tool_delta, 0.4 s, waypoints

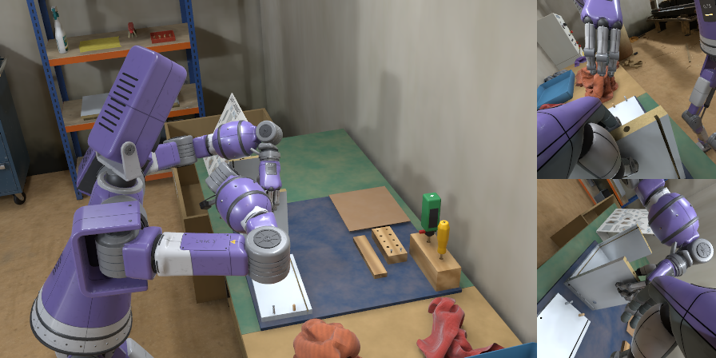R -81 907 1410, 47 88 2, -3 0 100, 40, tips 15 19 124, 21 74 125, 4 74 125, -12 75 122. L -79 976 1571, -18 98 -4, -18 0 98, 9, tips 15 -36 124, 20 -60 125, 4 -60 125, -13 -61 122. Base. Camera 1999, -3 49 87, 100 6 0

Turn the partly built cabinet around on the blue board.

R500500500t500500500i500501500m500500500r500500500 L490502498501500489491t507454470i500527486m501516492r501508497
